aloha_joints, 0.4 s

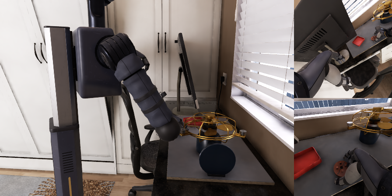R joints 30 16 -78 106 -19 -109 151, 480 -48 31, 58 21 -79, 34 -94 0, 51, tips 15 2 124, 15 92 125, 6 44 74, -10 40 66, -22 40 59. L joints 80 98 -63 134 97 -64 9, 410 320 324, 0 0 -100, -87 49 0, 56, tips 15 -11 125, 24 -82 125, 6 -82 125, -10 -40 66, -22 -39 59. Torso joints 713. Base. Camera -117 -932 454, 41 89 -23, 91 -42 -2
[1.397, 1.712, -1.097, 2.340, 1.697, -1.112, 0.151, 0.59, 0.015, -0.011, 0.125, 0.024, -0.082, 0.125, 0.006, -0.082, 0.125, -0.010, -0.040, 0.066, -0.022, -0.039, 0.059, 0.516, 0.286, -1.360, 1.854, -0.336, -1.907, 2.641, 0.53, 0.015, 0.002, 0.124, 0.015, 0.092, 0.125, 0.006, 0.044, 0.074, -0.010, 0.040, 0.066, -0.022, 0.040, 0.059, 0.713, 0.000, 0.000, 0.000]

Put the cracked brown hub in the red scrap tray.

[1.399, 1.711, -1.095, 2.341, 1.698, -1.115, 0.154, 0.59, 0.015, -0.010, 0.125, 0.024, -0.082, 0.126, 0.006, -0.082, 0.125, -0.010, -0.040, 0.066, -0.021, -0.039, 0.059, 0.486, 0.282, -1.337, 1.844, -0.367, -1.887, 2.624, 0.52, 0.015, 0.002, 0.124, 0.015, 0.092, 0.125, 0.006, 0.044, 0.074, -0.010, 0.040, 0.066, -0.021, 0.040, 0.059, 0.712, 0.000, 0.000, 0.000]
